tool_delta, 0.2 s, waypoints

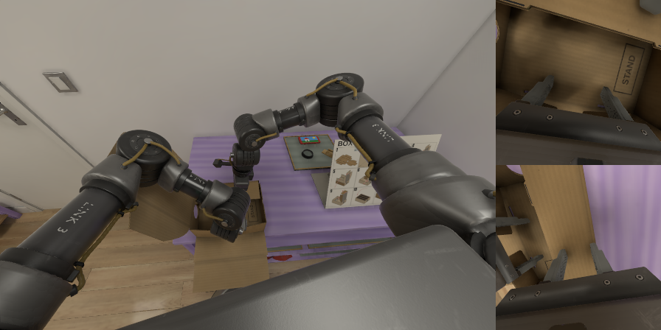R -44 568 364, -18 98 6, -9 -8 99, 44. L -66 654 244, -4 93 36, 99 0 10, 89. Base. Head -15 50. Camera 671, 0 76 65, 100 0 0

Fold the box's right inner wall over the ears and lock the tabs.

R499511503501500500538 L500499510500501499501
